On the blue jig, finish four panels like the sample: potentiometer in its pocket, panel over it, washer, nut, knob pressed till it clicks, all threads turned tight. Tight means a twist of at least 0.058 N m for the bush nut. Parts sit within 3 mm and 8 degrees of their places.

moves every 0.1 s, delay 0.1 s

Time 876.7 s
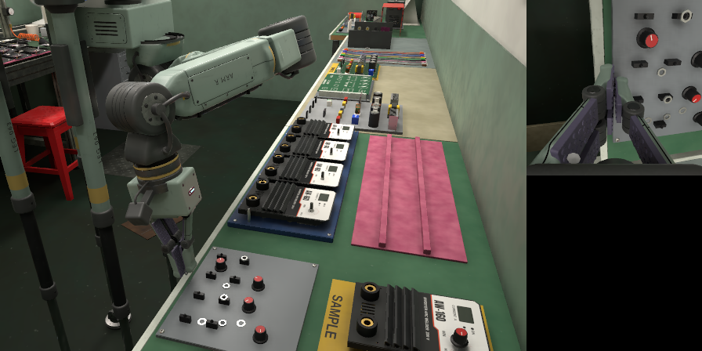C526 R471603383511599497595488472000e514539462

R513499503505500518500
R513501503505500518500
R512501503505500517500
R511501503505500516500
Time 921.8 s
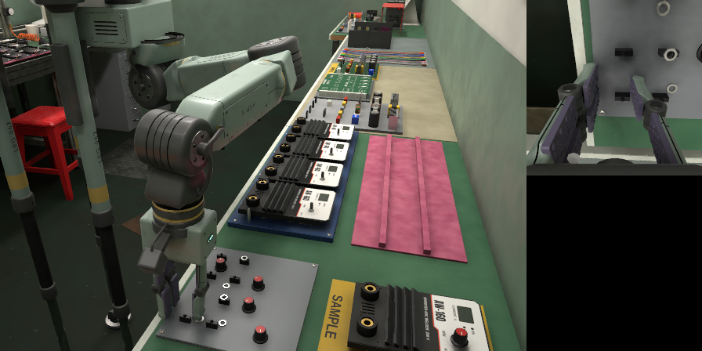C526 R471608365496600501596505472032e507544449

R496502505
hold
hold
hold
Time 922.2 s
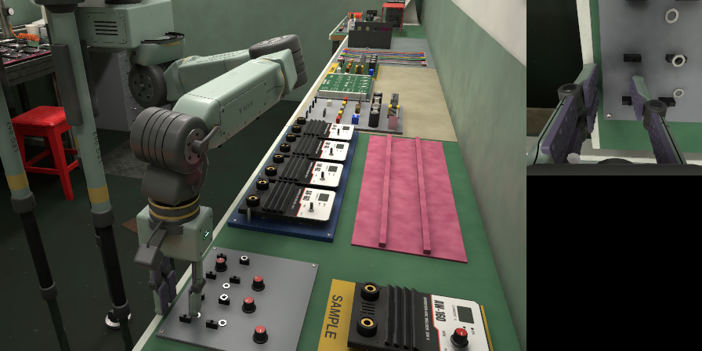C526 R470608367495600501596505472032e508544449

R500500500
R500498501
R501493501
R502489501
R502489501
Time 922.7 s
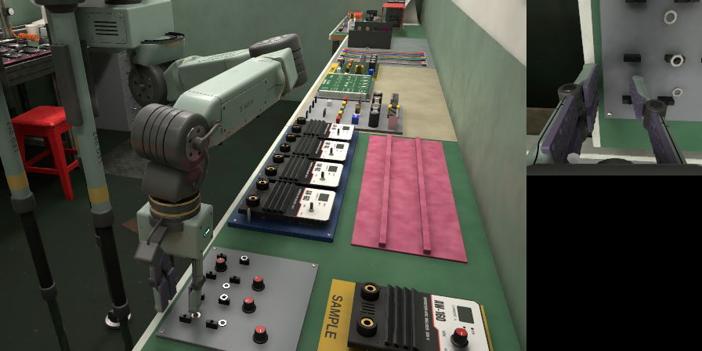C526 R471606367495600502596505472032e508543450

R502492501
R501495500
hold
R500500500
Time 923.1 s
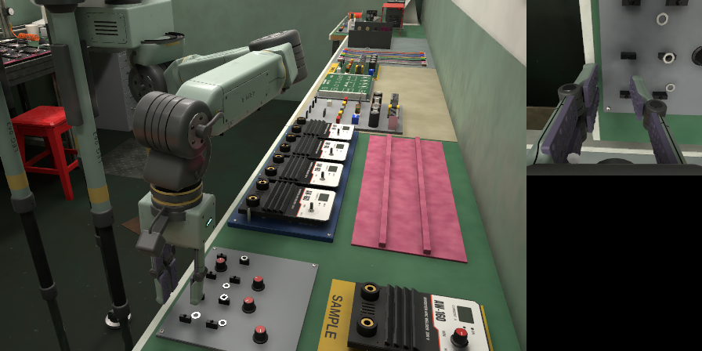C526 R471603367495600502596505472032e508542450

hold
R501500500500500500490
R505500498
R509501496
R507501496
R503501498
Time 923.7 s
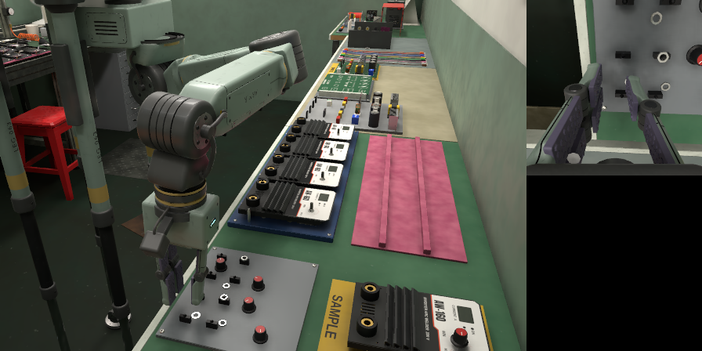C526 R474604366495600502596505472022e508542450

R500504500
R499509500
R500510500
R500508500
